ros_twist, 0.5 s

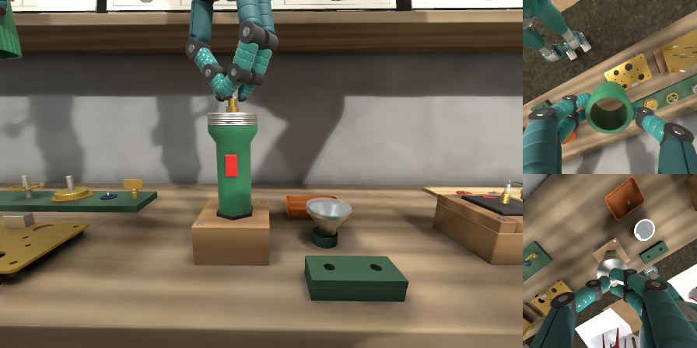R 448 35 186, -1 1 -100, -54 -84 0, 0, tips 0 -8 145, 12 8 146, -12 7 146. L 402 239 248, 0 0 -100, 52 85 0, 51, tips 0 34 145, 12 -33 147, -12 -33 147. Base. Head 0 14. Camera 188 0 154, 97 0 -24, 0 -100 0

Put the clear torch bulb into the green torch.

right_twist: {linear: {x: 0.002, y: -0.007, z: 0.000}, angular: {x: 0.00, y: 0.01, z: -2.19}}
right_gripper: {position: 0.000}
right_thumb: {thumb_x: 0.000, thumb_y: 0.000, thumb_z: 0.000}
right_index: {index_x: 0.000, index_y: 0.000, index_z: 0.000}
right_middle: {middle_x: 0.000, middle_y: 0.000, middle_z: 0.000}
left_twist: {linear: {x: 0.000, y: 0.000, z: 0.000}, angular: {x: 0.00, y: 0.00, z: 0.00}}
left_gripper: {position: 0.036}
left_thumb: {thumb_x: 0.000, thumb_y: 0.000, thumb_z: 0.000}
left_index: {index_x: 0.000, index_y: 0.000, index_z: 0.000}
left_middle: {middle_x: 0.000, middle_y: 0.000, middle_z: 0.000}
cmd_vel: {linear: {x: 0.000, y: 0.000}, angular: {z: 0.000}}
head: {pan: 0.00, tilt: 0.00}
